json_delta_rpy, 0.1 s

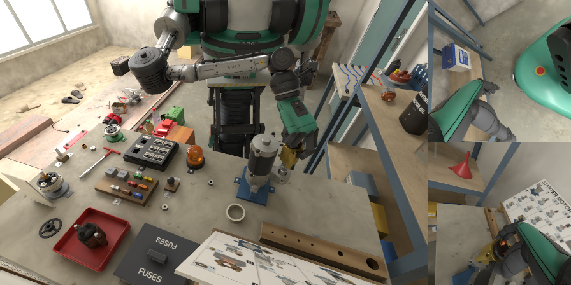R 456 78 1069, 1 1 -100, 91 41 1, 44, tips 16 16 125, 25 74 125, 7 75 125, -10 42 56, -22 42 51. L 52 312 489, -48 2 -88, -88 1 48, 96, tips 15 12 123, 21 -106 124, 4 -106 125, -13 -107 122, -28 -104 102. Base. Camera 820 -164 1447, -72 5 -70, 6 100 1

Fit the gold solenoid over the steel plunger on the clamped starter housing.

{"right": {"position": {"x": 0.0, "y": 0.2, "z": -6.0}, "grip": 0.30}}
